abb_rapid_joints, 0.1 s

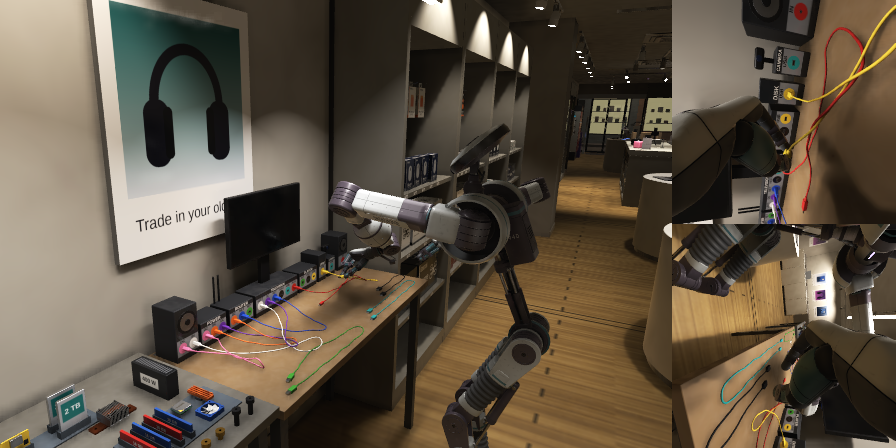R joints 98 104 -101 128 149 -47 -151, 417 -342 138, 61 44 -66, -50 86 12, 16, tips 21 33 153, 23 84 155, 9 54 92. L joints 121 3 -125 107 40 -98 81, 678 -48 91, 33 68 -66, -94 33 -13, 1, tips 17 -42 154, 26 -72 157, 9 -56 79. Torso joints 488. Base. Camera -318 1760 835, 49 -84 -24, -86 -50 1
T_ROB_R: MoveAbsJ [97.6,104.2,-101.3,128.5,148.8,-46.9,-151.5], vmax, fine, tool0;
T_ROB_R: g_MoveTo 15.9;
T_ROB_R: Set_thumb [21.0,32.6,153.1];
T_ROB_R: Set_index [23.2,83.6,154.5];
T_ROB_R: Set_middle [8.8,54.2,92.4];
T_ROB_L: MoveAbsJ [120.8,3.5,-125.5,106.9,40.2,-97.7,80.9], vmax, fine, tool0;
T_ROB_L: g_MoveTo 1.4;
T_ROB_L: Set_thumb [16.6,-42.1,154.1];
T_ROB_L: Set_index [25.6,-71.7,156.7];
T_ROB_L: Set_middle [8.7,-56.2,78.6];
Set_torso [488.5];
Set_base [0.0,0.0,0.0];

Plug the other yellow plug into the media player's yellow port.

T_ROB_R: MoveAbsJ [97.6,104.2,-101.1,128.6,148.7,-46.9,-151.2], vmax, fine, tool0;
T_ROB_R: g_MoveTo 16.1;
T_ROB_R: Set_thumb [21.3,32.3,153.1];
T_ROB_R: Set_middle [8.8,54.2,92.6];
T_ROB_L: MoveAbsJ [120.0,9.8,-124.8,111.6,28.3,-90.2,73.1], vmax, fine, tool0;
T_ROB_L: g_MoveTo 0.0;
T_ROB_L: Set_thumb [22.9,-63.6,147.5];
T_ROB_L: Set_index [28.0,-49.4,148.4];
T_ROB_L: Set_middle [8.8,-56.2,78.7];
Set_torso [487.4];
